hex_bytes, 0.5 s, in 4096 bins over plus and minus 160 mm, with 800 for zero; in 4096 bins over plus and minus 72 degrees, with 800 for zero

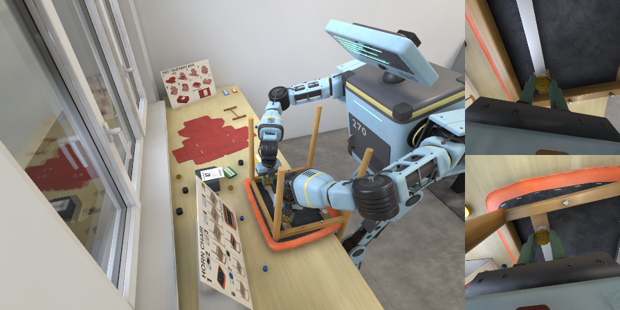R 119 870 868, 0 100 0, 97 0 24, 27. L 172 870 651, 0 100 0, 98 0 -20, 27. Base. Camera 945, -4 62 78, 100 6 0

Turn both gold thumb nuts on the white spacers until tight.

7F98057FD8047FA452A7C7FF80480E8037FA455A7C800800800
